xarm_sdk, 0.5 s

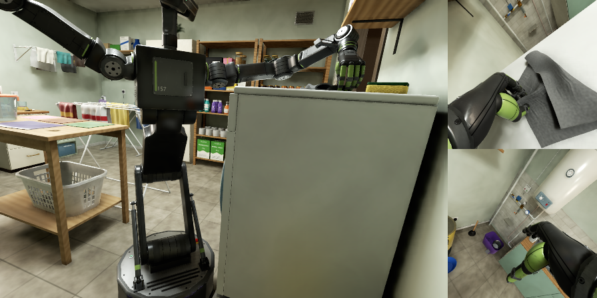R 335 -330 1435, 23 -7 -97, 91 -33 24, 96, tips 15 -12 123, 21 106 124, 4 106 125, -13 107 122, -28 104 102. L 489 501 1187, 1 0 -100, -78 63 -1, 10, tips 15 -32 123, 21 -57 124, 4 -58 124, -13 -54 122, -28 -56 110. Camera 1027 -208 1135, -87 43 -24, 43 90 6
right.set_servo_cartesian([334.8, -329.5, 1434.8, 165.8, -0.7, 70.3])
right.set_gripper_position(850)
right.move_thumb(15.0, -12.0, 123.1)
right.move_index(21.1, 105.6, 124.2)
right.move_middle(4.0, 106.3, 125.3)
right.move_ring(-12.5, 106.7, 121.6)
right.move_little(-28.1, 104.4, 102.2)
left.set_servo_cartesian([489.0, 501.4, 1186.5, -179.5, 0.4, -129.0])
left.set_gripper_position(92)
left.move_thumb(15.2, -32.4, 123.0)
left.move_index(20.8, -57.4, 124.5)
left.move_middle(4.0, -58.2, 124.3)
left.move_ring(-12.6, -53.8, 122.0)
left.move_little(-27.8, -55.7, 109.6)

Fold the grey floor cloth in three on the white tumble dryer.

right.set_servo_cartesian([335.1, -328.8, 1434.9, 165.8, -0.6, 70.3])
left.set_servo_cartesian([488.5, 501.6, 1186.7, -179.5, 0.3, -129.0])
left.set_gripper_position(117)
left.move_thumb(14.8, -30.3, 123.5)
left.move_index(20.9, -57.8, 124.6)
left.move_middle(4.0, -58.5, 124.7)
left.move_ring(-12.6, -52.7, 122.0)
left.move_little(-27.8, -54.4, 109.6)
